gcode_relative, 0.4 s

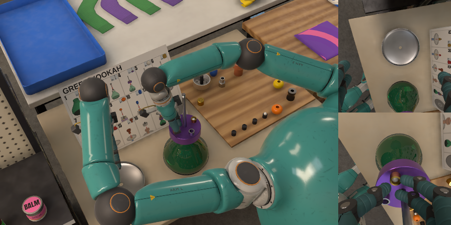R 414 181 215, -10 -22 -97, 91 -41 0, 8, tips 0 -14 145, 12 16 146, -12 7 145. L 453 404 273, 1 0 -100, 93 -36 0, 126, tips 0 75 145, 12 -74 147, -12 -74 147. Base. Camera -228 661 1231, 53 -37 -76, -63 -78 -5

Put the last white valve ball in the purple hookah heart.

T1 G91 G1 X0.0 Y0.0 Z0.0 A0.0 B0.0 C0.0 S21.4
T1 M100 (thumb) 0.0 -3.1 1.0
T1 M100 (index) 0.0 0.0 0.5
T1 M100 (middle) 0.0 6.6 1.6
